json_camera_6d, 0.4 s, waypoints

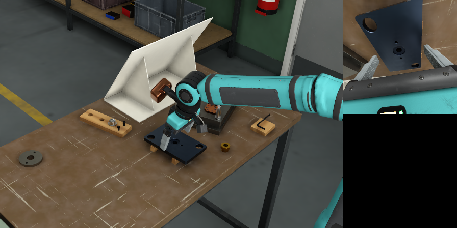R 14 75 1554, -22 66 71, -64 45 -62, 110. Camera 1831, 6 -81 -58
{"arm": {"position": [0.014, 0.075, 1.554], "rotation": [0.731, 0.598, -0.329, -0.645, 0.449, -0.619], "gripper": 0.110}}

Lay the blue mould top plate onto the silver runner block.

{"arm": {"position": [0.014, 0.082, 1.558], "rotation": [0.724, 0.621, -0.300, -0.644, 0.452, -0.618], "gripper": 0.110}}
